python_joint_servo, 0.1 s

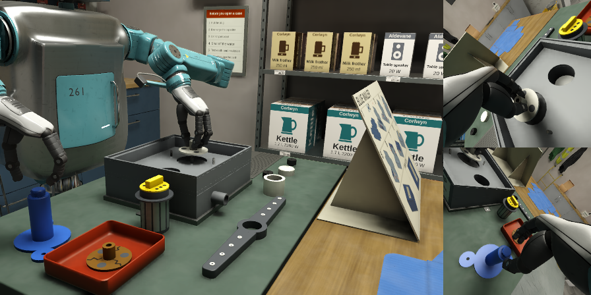R joints 91 101 -91 140 -109 49 -157, 368 -336 124, 0 0 -100, 93 38 0, 49, tips 15 15 124, 23 79 125, 6 79 125. L joints 82 24 -80 122 41 -96 81, 454 31 116, 0 0 -100, -99 16 0, 12, tips 15 -34 125, 24 -60 125, 6 -62 126. Torso joints 271. Base. Camera 932 -725 348, -45 85 -26, 88 47 3
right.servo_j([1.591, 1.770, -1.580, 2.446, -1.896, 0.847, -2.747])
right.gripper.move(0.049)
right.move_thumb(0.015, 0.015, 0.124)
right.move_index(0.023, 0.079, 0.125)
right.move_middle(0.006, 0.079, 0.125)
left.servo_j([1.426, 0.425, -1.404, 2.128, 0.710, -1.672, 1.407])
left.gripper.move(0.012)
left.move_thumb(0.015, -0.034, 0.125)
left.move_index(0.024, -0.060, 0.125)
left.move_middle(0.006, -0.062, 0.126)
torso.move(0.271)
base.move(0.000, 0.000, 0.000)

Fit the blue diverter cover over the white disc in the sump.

right.servo_j([1.590, 1.771, -1.581, 2.445, -1.896, 0.845, -2.749])
left.servo_j([1.411, 0.426, -1.418, 2.127, 0.689, -1.658, 1.404])
left.gripper.move(0.000)
left.move_thumb(0.016, -0.043, 0.122)
left.move_index(0.023, -0.055, 0.123)
left.move_middle(0.006, -0.056, 0.123)
